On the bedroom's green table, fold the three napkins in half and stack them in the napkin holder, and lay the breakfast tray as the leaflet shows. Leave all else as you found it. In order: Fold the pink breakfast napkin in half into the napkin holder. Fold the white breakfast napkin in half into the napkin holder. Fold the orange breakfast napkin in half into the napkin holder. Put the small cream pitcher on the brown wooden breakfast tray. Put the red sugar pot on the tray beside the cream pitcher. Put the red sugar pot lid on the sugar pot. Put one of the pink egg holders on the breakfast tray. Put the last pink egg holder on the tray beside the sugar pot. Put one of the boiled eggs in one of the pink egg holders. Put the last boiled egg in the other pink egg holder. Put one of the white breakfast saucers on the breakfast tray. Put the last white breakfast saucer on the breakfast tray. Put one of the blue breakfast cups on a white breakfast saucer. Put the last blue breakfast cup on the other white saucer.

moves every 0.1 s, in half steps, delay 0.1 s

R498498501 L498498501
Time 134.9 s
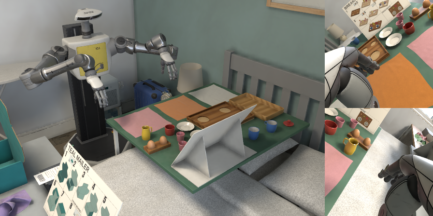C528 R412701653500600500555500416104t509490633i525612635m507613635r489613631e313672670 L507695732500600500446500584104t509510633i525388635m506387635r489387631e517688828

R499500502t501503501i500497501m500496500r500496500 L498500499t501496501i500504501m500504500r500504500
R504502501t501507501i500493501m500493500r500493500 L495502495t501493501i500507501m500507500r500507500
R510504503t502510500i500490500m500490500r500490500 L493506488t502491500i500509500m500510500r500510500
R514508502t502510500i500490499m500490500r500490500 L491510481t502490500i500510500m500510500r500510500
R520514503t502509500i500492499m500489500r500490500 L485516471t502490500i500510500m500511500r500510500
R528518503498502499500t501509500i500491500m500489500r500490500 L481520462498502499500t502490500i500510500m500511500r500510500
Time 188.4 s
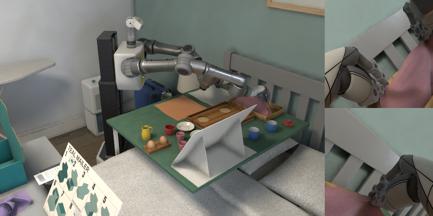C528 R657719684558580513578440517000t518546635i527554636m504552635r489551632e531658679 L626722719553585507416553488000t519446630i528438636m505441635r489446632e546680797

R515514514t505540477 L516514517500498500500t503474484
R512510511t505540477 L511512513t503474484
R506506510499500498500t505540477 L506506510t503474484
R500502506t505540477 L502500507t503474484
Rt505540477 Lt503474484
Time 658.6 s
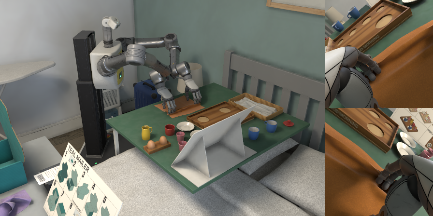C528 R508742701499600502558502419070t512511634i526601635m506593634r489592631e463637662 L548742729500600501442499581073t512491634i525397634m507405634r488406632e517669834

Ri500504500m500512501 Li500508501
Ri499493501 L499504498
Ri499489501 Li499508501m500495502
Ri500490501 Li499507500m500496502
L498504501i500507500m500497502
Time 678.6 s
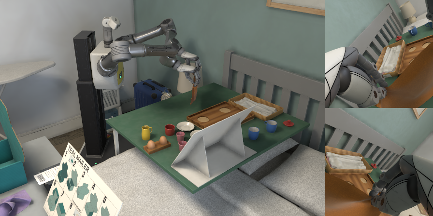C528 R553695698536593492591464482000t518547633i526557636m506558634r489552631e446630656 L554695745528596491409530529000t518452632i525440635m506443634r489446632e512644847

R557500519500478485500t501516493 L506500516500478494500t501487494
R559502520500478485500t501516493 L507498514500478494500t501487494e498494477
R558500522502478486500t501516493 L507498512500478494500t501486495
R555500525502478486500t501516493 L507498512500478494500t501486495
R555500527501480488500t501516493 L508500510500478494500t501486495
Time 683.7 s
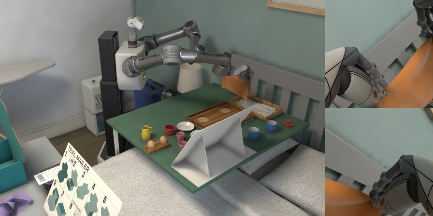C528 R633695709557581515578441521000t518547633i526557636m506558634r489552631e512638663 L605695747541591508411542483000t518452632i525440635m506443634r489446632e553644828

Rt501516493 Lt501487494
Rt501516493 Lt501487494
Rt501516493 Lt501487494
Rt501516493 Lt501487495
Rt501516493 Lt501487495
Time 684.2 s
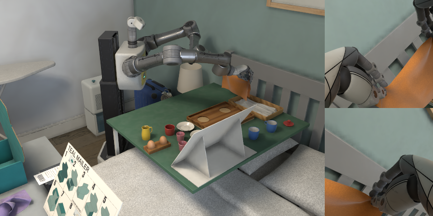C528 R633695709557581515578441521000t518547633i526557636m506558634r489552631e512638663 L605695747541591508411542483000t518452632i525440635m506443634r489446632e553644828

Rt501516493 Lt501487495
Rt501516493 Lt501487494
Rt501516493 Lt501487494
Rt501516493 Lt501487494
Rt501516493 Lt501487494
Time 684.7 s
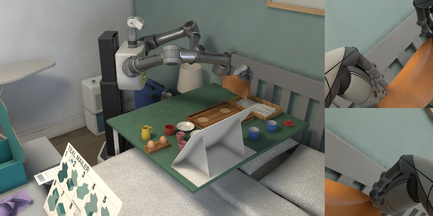C528 R633695709557581515578441521000t518547633i526557636m506558634r489552631e512638663 L605695747541591508411542483000t518452632i525440635m506443634r489446632e553644828

Rt501516493 Lt501487495
R500498500t501516493 L501498498t501487495
R502498494t501516493 L502498494t501487495
R506500485t501516493 L506500485t501487494
R512500478500498500500t501516493 L512502478t501487494
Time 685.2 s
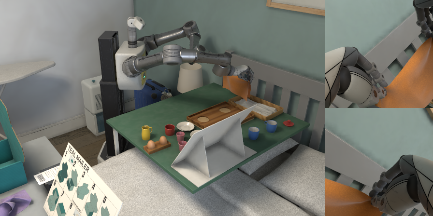C528 R634695707557581515578441521000t518547633i526557636m506558634r489552631e512637663 L606695746541591508411542483000t518452632i525440635m506443634r489446632e553645826

R516502469t501516493 L516504469t501487494
R520504462500498500500t501516493 L522502462t501487494
R523504459t501516493 L521502458499500498500t501487495
R522502456498498501500t501516493 L521504458t501487495
R521500458t501516493 L521504458t501487495e489518447
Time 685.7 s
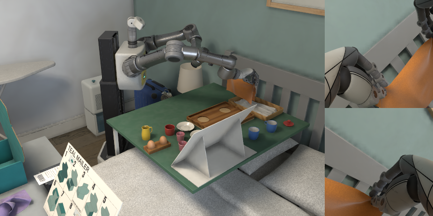C528 R640697697556581516578442523000t518547633i526557636m506558634r489552631e516633671 L612697735541591508411542483000t518452632i525440635m506443634r489446632e551649815

R521500460500498500500t501516493 L523502459t501487494
R521502458500498500500t501516493 L521502458t501487494
R524504457t501516493 L521502458501500496500t501487494
R523504459498498499500t501516493e530532512 L523502459t501487494
R521502460t501516493e529534510 L523502460t501487495
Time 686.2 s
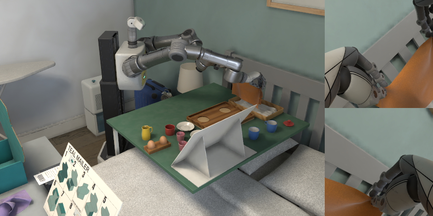C528 R647698685555582517578442525000t518547633i526557636m506558634r489552631e522637675 L619698723542590509411543483000t518452632i525440635m506443634r489446632e547654800

R517502465500500500500t501516493e528534511 L517502465t501487495
R513500473500500500500t501516493e524532510 L513500474t501487495
R508500484t501516493 L508498484t501487494
R504498493t501516493 L504498491t501487494
R501496498t501516493 Lt501487494
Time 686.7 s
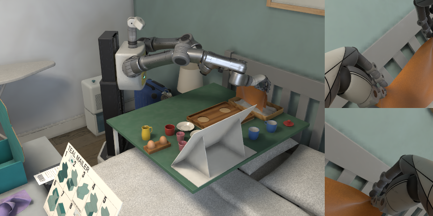C528 R651699678554582518578443525000t518547633i526557636m506558634r489552631e526642677 L623699716542590509412543483000t518452632i525440635m506443634r489446632e543659791

Rt501516493 Lt501487494
Rt501516493 L497498503499500498500t501487495
Rt501516493 Lt501487495
Rt501516493 Lt501487495
Rt501516493 Lt501487494
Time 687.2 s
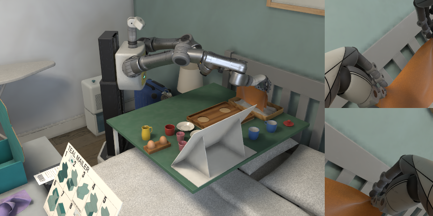C528 R651699678555582518578443525000t518547633i526557636m506558634r489552631e526642677 L623699716543590508412544483000t518452632i525440635m506443634r489446632e544659792

Rt501516493 Lt501487494
Rt501516493 Lt501487494
Rt501516493 Lt501487494
Rt501516493 Lt501487495e501518496
Rt501516493 Lt501487495e505532497
Rt501516493 Lt501487495
R498500501t501516493 L496500501t501487494
R496500501500498500500t501516493 L492500498t501487494
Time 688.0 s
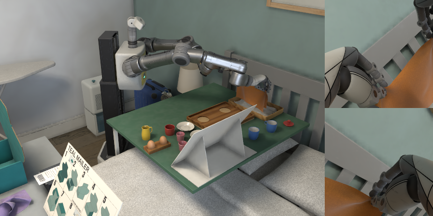C528 R651699678555582518578443525000t518547633i526557636m506558634r489552631e526642677 L623699716543590508412544482000t518452632i525440635m506443634r489446632e544662792

R494502498t501516493 L489504495t501487494
R493506496499500502500t501516493 L485506494t501487494
R491510496t501516493 L482510489t501487495
R489510495498498501500t501516493 L479510486t501487495e487504480
R489510493498498501500t501516493 L477512486t501487495
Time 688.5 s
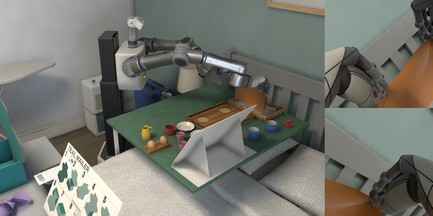C528 R650702676553583518578444526000t518547633i526557636m506558634r489552631e526643676 L619701713543590508412544483000t518452632i525440635m506443634r489446632e543663789

R489512493499498504500t501516493 L477512484499502502500t501487494e491520481
R492516498499498504500t501516493 L481516487t501487494e494536482
R496518501497498503500t501516493 L486520492t501487494e496538484
R499522504495500503500t501516493 L492524498t501487494e495522486
R502524507493500502500t501516493 L500526506t501487495e498508493
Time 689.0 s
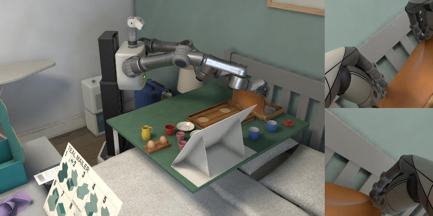C528 R649707675551585517580447528000t518547633i526557636m506558634r489552631e527645676 L615707709543590508411543483000t518452632i525440635m506443634r489446632e542668787

R506524510494500500500t501516493 L507524512t501487495e499502496
R509522513494502500500t501516493 L510522515t501487495e501506496
R511520513t501516493 L512520516500500500500t501487494e501506498
R513516514494502498500t501516493 L516518519t501487494
R512516516t501515493 L516516517t501487494
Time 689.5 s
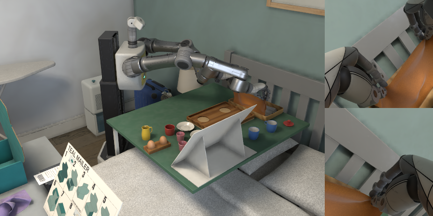C528 R652714677550586512580449530000t518547633i526557636m506558634r489552631e530649679 L619713712543590508412544483000t518452632i525440635m506443634r489446632e543668788

R512514518495502497500t501515493 L518514519t501487494
R512516516495502497500t501515493 L518514519t501487495
R512516516494502498500t501516494 L518514519t501487495
R514514516494502498500t501516494 L518516519t501487495
R514512516494502498500t501516493 L518516519499502502500t501487494
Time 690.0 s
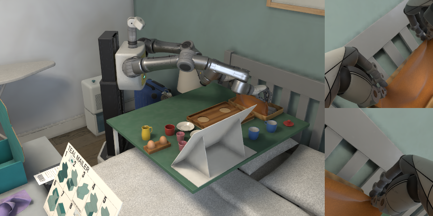C528 R656718680552585507580449531000t518547633i526557636m506558634r489552631e534653682 L625718716543590508411543483000t518452632i525440635m506443634r489446632e545671791

R514514518495500497500t501515493 L518514519t501487494
R512512516495502497500t501515493m500495498 L518512519t501487494
R509510513496502499500t501515494 L514512516t501487495
R507506512496500499500t501516494 L509508513500502500500t501487495
R504504507t501516494 L506504510t501487494
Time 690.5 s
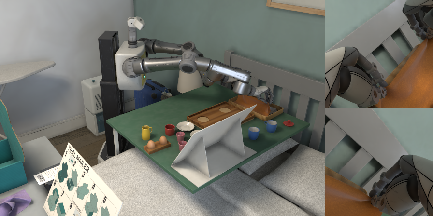C528 R660722684553585503580449533000t518547633i526557636m506558635r489552631e537657686 L629722720542591508411542484000t518452632i525440635m506443634r489446632e547674794

R501502504t501516493 L502500507t501487494
Rt501516493i496488495 Lt501487494
Rt501516493 L497498503t501487495
Rt501516493 Lt501487495
Rt501516493 Lt501487494
Rt501516494 Lt501487494
Rt501516494 Lt501487494
Rt501516493 Lt501487495
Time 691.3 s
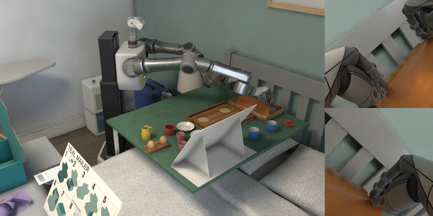C528 R661723684553585503579449533000t518548633i526558636m506558635r489552631e537658687 L630723720542591508411542485000t518452632i525440635m506443634r489446632e547674794

R495496503t501516493i497487495r500499500 Lt501487495
Rt501516493 Lt501487495
Rt501516493 Lt501487494
Rt501516493 Lt501487494
Rt501516493 Lt501487494
Rt501516493 Lt501487494
Rt501516493 Lt501487495
R497498503498500499500t501516493 L498498506t501487495
R499500504t501516493 L500500506499500502500t501487495
R500502506498502499500t501516493 L504502509t501487494
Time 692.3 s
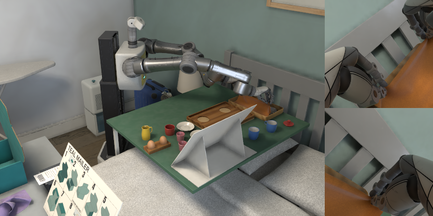C528 R661723684553585502579449533000t518547633i526558636m506558635r489552631e538658687 L630723721541591508410542485000t518452632i525440635m506443634r489446632e548674794

R504504509496502499500t501516493 L508504510498500501500t501487494
R507506512494502498500t501516493 L511508513498500501500t501487494
R510510515494502498500t501516493 L514510518499502504500t501487494
R512512516492502500500t501516493 L516510519499502504500t501487495
R512512518492502500500t501516493 L518510519499500504500t501487495
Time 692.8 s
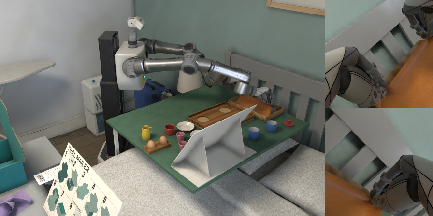C528 R664726687553585497580451535000t518547633i526558636m506558635r489552631e540660691 L634726724539592506409539485000t518452632i525440635m506443634r489446632e549676797

R510512515492502498500t501516493 L518512519499500504500t501487494
R510514515492502498500t501516493 L516514519499502504500t501487494
R512514516490502497500t501516493 L516514519t501487494
R514514518490502497500t501516493 L516514519499500504500t501487495
R512514518490502497500t501516493 L514514518t501487495
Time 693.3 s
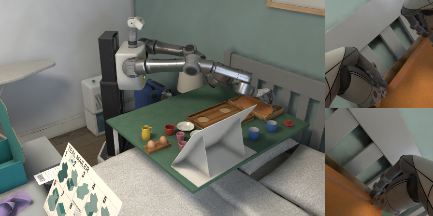C528 R668730690554583490580452537000t518547633i526558636m506558635r489552631e543666698 L639730728535593506408536485000t518452632i525440635m506443634r489446632e550679798

R510516515491502496500t501516493 L514514518499500504500t501487494
R510518515491502496500t501516493 L514516516t501487494
R511518513492502498500t501516493 L513518514499500502500t501487494
R507516512494502498500t501516493 L509516513499500502500t501487495
R503514511495502497500t501516493 L505514512t501487495
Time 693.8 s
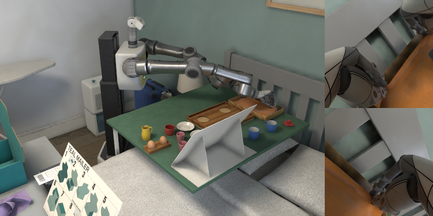C528 R673735693556582484579453539000t518548633i526558636m506558635r489552631e546673704 L644735731532595505407533485000t518452632i525440635m506443634r489446632e549684797

R500508506t501516493 L502508509t501487494
R497504505t501516493 L500504506500500500500t501487494
R495500503498500499500t501516493 Lt501487494
Rt501516493 Lt501487495
R493498502t501516493 Lt501487495
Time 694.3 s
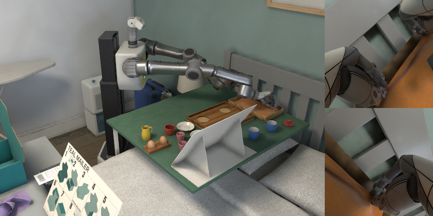C528 R674737694556581482579453540000t518548633i526558636m506558635r489552631e547676706 L645737732532595505407532485000t518452632i525440635m506443634r489446632e549685797

Rt501516493 Lt501487494
Rt501516493 Lt501487494
Rt501516493 Lt501487494
Rt501516494 Lt501487495
Rt501510496i497491496m500497499r500503500 Lt500492497i498509497m501501500r500498500
Rt499499499i498499498m500502500r500509500 Lt499502500i499502499m501496501r500493500
R492496500t498490501i499505499m500506500r500511500 Lt498510502i499497500m501493502r500492500
Rt498489501i500506499m500507500r500509500 Lt498512502i499496500m500493501r500492500
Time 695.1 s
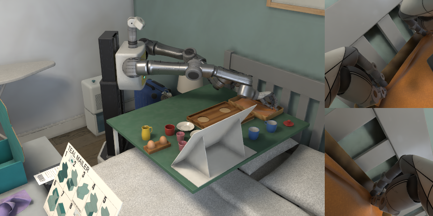C528 R674737694557581482579453540000t518546633i525559636m506559635r489557631e547676706 L645737732532595505407532485000t518453632i525439635m507441634r488441631e549685797

Rt498490501i500506500r500506500 Lr500495500
Rt499496501i500503501
Lt500501500
Rt500499500i500501500m500502500r500503500 Lt500501500i500499500m500499500r500499500
Rt500497500i500503500m500504501r500504500 L493496502t499504500i500496500m500496500r500496500
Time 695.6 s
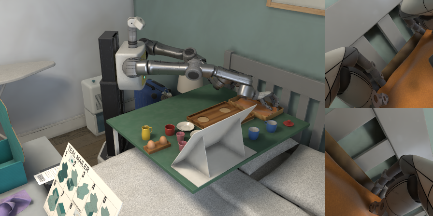C528 R674737694557581482579453540014t516535635i525565636m506566635r489566631e547676706 L645737732532595505407532485012t516464634i524435636m506435635r488435631e549685797

hold
Rt500498500
Rm500499500 Lt500501500
R491496502t500499500i500501500m500501500r500501500 Lt500501500i500499500m500499500r500499500
hold
Rr500501500 Lr500499500
